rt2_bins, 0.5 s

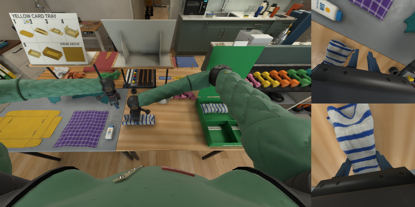R 531 136 55, 0 0 -100, -100 0 0, 68. L 612 297 122, 0 0 -100, 97 26 0, 26. Base. Head 0 52. Camera 140 6 763, 61 0 -79, 0 -100 0

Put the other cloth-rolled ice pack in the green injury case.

0 133 64 174 128 128 128 105 128 128 128 128 128 128 194 128 128 128 128 128
